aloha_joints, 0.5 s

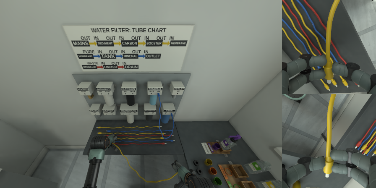R joints -47 -3 133 1 -63 -38, 263 -226 136, 40 2 -92, 74 58 34, 6, tips 0 -13 130, 12 10 130, -12 10 131. L joints -14 -5 113 -4 -77 -36, 429 217 126, 38 0 -93, -77 56 -31, 6, tips 0 12 129, 12 -11 130, -12 -12 131. Torso joints 891. Base. Head 0 41. Camera 135 0 861, 76 0 -66, 0 -100 0
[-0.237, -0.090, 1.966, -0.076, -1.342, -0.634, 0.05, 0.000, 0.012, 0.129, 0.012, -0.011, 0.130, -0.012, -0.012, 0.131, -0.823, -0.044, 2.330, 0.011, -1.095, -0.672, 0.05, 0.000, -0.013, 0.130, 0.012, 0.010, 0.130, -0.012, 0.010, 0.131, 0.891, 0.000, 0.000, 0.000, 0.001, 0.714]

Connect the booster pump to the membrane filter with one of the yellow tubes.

[-0.163, -0.070, 1.915, 0.165, -1.293, -0.915, 0.00, 0.000, -0.004, 0.118, 0.012, 0.002, 0.123, -0.012, 0.003, 0.123, -0.975, -0.005, 2.421, 0.318, -0.962, -1.068, 0.00, 0.000, 0.004, 0.119, 0.012, -0.003, 0.122, -0.012, -0.006, 0.122, 0.891, 0.000, 0.000, 0.000, 0.001, 0.716]
